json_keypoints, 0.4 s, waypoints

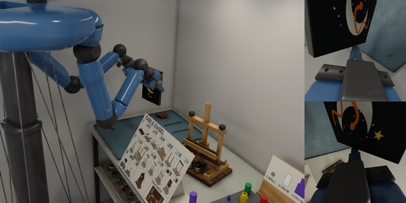R 554 -307 309, 66 -19 -73, 71 -16 68, 0. L 600 -135 308, 41 -35 -84, -83 23 -50, 0. Base. Camera -875 -1111 943, 79 47 -40, 53 -85 3
{"right": {"points": [475.5, -283.7, 396.2, 547.4, -304.9, 301.9, 561.6, -308.1, 315.6]}, "left": {"points": [551.1, -93.0, 408.9, 592.1, -132.4, 302.7, 608.7, -137.1, 312.8]}, "base": [0.0, 0.0, 0.000]}

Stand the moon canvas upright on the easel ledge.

{"right": {"points": [474.7, -282.3, 396.8, 547.2, -301.3, 302.5, 561.7, -304.6, 316.5]}, "left": {"points": [548.7, -97.0, 409.2, 589.1, -138.2, 303.6, 605.7, -143.0, 313.7]}, "base": [-40.3, -50.5, 0.000]}
